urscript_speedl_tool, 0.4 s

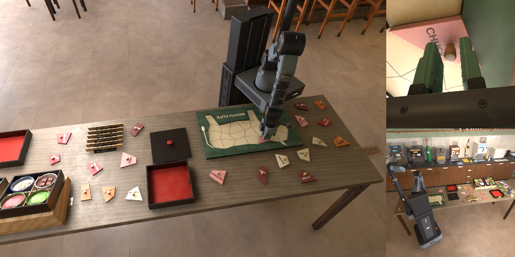R 400 1113 872, 1 100 0, 8 -1 -100, 23. Base. Camera 1148, 0 77 64, 100 0 0

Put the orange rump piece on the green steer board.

speedl(in_tool([0.157, 0.023, -0.058, 0.00, 0.00, -0.02]), a=5)
rq_move(169)
set_base([0.000, 0.000, 0.000])
